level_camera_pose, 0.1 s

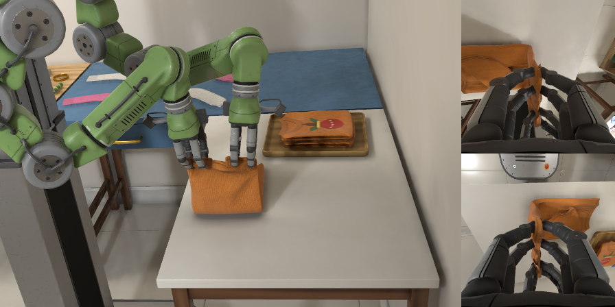R -137 620 1120, 12 98 13, 9 -14 99, 2, tips 18 -6 147, 18 12 146, -18 8 147, -18 -11 147. L -29 621 1108, -12 97 -19, -9 -20 -98, 2, tips 18 7 147, 18 -11 146, -18 -9 148, -18 9 148. Base. Camera 1562, -4 48 88, 100 9 0
R466655530512598513509486599002t500500500i500500500m500500500r500500500 L493655527488597481491480402002t500500500i500500500m500500500r500500500 B500500500

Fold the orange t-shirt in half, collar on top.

R466654534512598515509484598000t500524486i500467481m500467478r500537477 L493654532488597478491477403000t500475485i500533480m500536476r500463476
